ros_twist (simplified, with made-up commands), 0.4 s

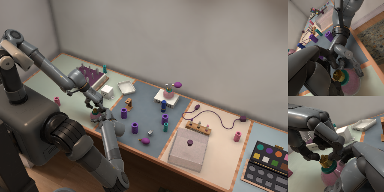R 451 23 31, -22 86 -46, 97 24 -1, 62, tips 17 8 123, 27 85 125, 6 87 125, -14 43 56. L 457 29 74, -1 1 -100, -30 96 1, 16, tips 17 -24 107, 26 -70 109, 6 -43 75, -13 -41 66. Base. Camera -326 -802 1230, 61 40 -68, 56 -83 3

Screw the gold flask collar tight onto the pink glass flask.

right_twist: {linear: {x: 0.000, y: 0.000, z: 0.000}, angular: {x: 0.00, y: 0.00, z: 0.00}}
right_gripper: {position: 0.047}
right_thumb: {thumb_x: 0.000, thumb_y: 0.000, thumb_z: 0.000}
right_index: {index_x: 0.000, index_y: 0.000, index_z: 0.000}
right_middle: {middle_x: 0.000, middle_y: 0.000, middle_z: 0.000}
right_ring: {ring_x: 0.000, ring_y: 0.000, ring_z: 0.000}
left_twist: {linear: {x: -0.006, y: 0.008, z: -0.007}, angular: {x: 0.01, y: 0.00, z: 1.49}}
left_gripper: {position: 0.017}
left_thumb: {thumb_x: 0.000, thumb_y: 0.000, thumb_z: 0.000}
left_index: {index_x: 0.000, index_y: 0.000, index_z: 0.000}
left_middle: {middle_x: 0.000, middle_y: 0.000, middle_z: 0.000}
left_ring: {ring_x: 0.000, ring_y: 0.000, ring_z: 0.000}
cmd_vel: {linear: {x: 0.000, y: 0.000}, angular: {z: 0.000}}
